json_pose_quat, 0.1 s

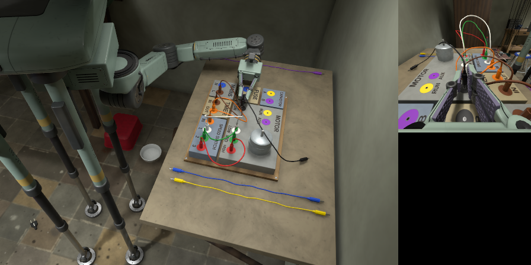R 630 56 92, -33 -92 -23, -94 34 0, 11. Base. Camera 405 -749 845, 5 65 -76, 100 -8 0
{"arm": {"position": [0.630, 0.056, 0.092], "rotation": [0.509, 0.449, -0.641, 0.358], "gripper": 0.011}, "base": [0.000, 0.000, 0.000]}

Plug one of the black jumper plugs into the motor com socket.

{"arm": {"position": [0.630, 0.057, 0.087], "gripper": 0.000}}
